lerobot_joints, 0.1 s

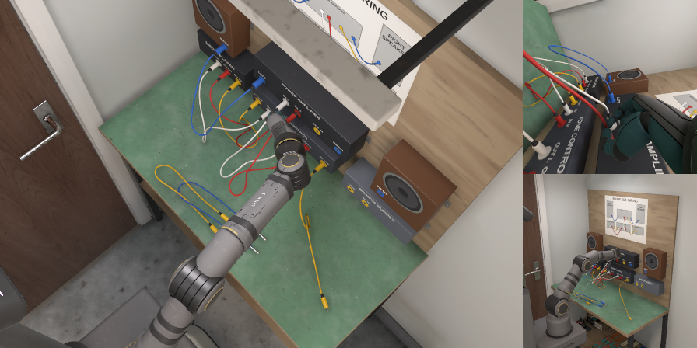R joints -5 39 5 62 -120 -44 64, 666 215 247, 59 20 -78, 9 95 31, 0, tips 13 31 91, 16 45 93, 5 38 53. Torso joints 538. Base. Camera 158 -264 1593, 26 29 -92, 74 -67 0
{"j1.pos": -5.2, "j2.pos": 38.8, "j3.pos": 5.4, "j4.pos": 62.1, "j5.pos": -119.6, "j6.pos": -44.2, "j7.pos": 64.4, "grip.pos": 0, "thumb_x.pos": 13.4, "thumb_y.pos": 30.6, "thumb_z.pos": 90.9, "index_x.pos": 15.8, "index_y.pos": 45.3, "index_z.pos": 93.0, "middle_x.pos": 5.5, "middle_y.pos": 38.4, "middle_z.pos": 52.9, "t1.pos": 537.8, "forward.pos": 0.0, "left.pos": 0.0, "turn_left.pos": 0.0}

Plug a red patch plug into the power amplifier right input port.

{"j1.pos": -5.5, "j2.pos": 40.4, "j3.pos": 5.0, "j4.pos": 59.5, "j5.pos": -120.2, "j6.pos": -44.8, "j7.pos": 65.5, "grip.pos": 0, "thumb_x.pos": 17.3, "thumb_y.pos": 49.5, "thumb_z.pos": 77.9, "index_x.pos": 19.5, "index_y.pos": 27.4, "index_z.pos": 78.0, "middle_x.pos": 5.5, "middle_y.pos": 38.4, "middle_z.pos": 53.0, "t1.pos": 537.8, "forward.pos": 0.0, "left.pos": -0.2, "turn_left.pos": 0.0}
